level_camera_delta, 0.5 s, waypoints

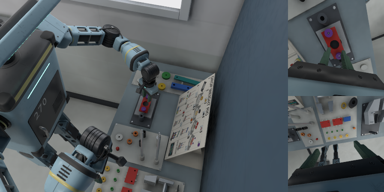R -143 870 307, 0 100 0, -22 0 -98, 110. L 22 1101 776, -7 100 -6, -62 0 79, 33. Base. Camera 1182, 0 81 58, 100 -1 0

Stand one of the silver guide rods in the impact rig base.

L486479346468448526493 B500500500
